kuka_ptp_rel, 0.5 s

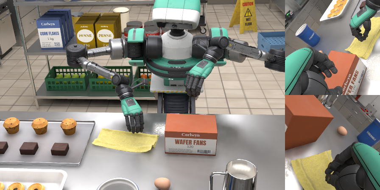R joints 104 71 -100 125 59 -42 43, 517 -156 53, 19 14 -97, 87 42 23, 0, tips 15 42 124, 21 52 126, 4 50 125, -13 51 121, -27 53 109. L joints 97 55 -63 124 84 -72 29, 448 67 197, 9 -10 -99, -73 67 -14, 26, tips 15 -26 124, 21 -67 125, 4 -68 125, -13 -68 122, -27 -70 109. Torso joints 222. Camera 1702 -12 872, -87 -9 -48, -8 100 -4

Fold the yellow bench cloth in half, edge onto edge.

R: PTP_REL {A1 -0.62, A2 -1.93, A3 -5.23, A4 -6.66, A5 1.23, A6 18.88, A7 -12.42}
R: GRIP(0.4)
R: SET_thumb({thumb_x -0.7, thumb_y -4.0, thumb_z 1.3})
R: SET_index({index_x 0.6, index_y 1.8, index_z 0.5})
L: PTP_REL {A1 1.21, A2 0.40, A3 -1.39, A4 0.02, A5 0.43, A6 0.77, A7 0.07}
L: GRIP(25.9)
